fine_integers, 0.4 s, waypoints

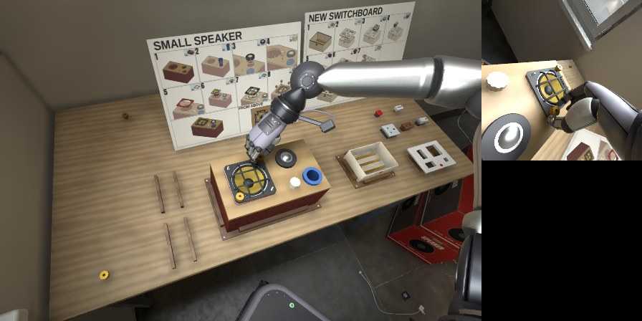R 438 -257 144, 0 0 -100, 31 95 0, 12, tips 13 22 104, 13 56 105, 6 36 62, -8 34 56. Base. Camera 338 49 630, 23 -47 -85, -82 -56 9
43830,-25681,14385,4872,31012,-15,1168,1276,2158,10421,1319,5568,10519,565,3604,6163,-836,3417,5569,0,0,0

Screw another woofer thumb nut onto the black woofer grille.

43836,-25574,14237,4822,31039,-13,1309,1251,2191,10431,1268,5862,10579,554,3614,6184,-834,3417,5535,14,0,3
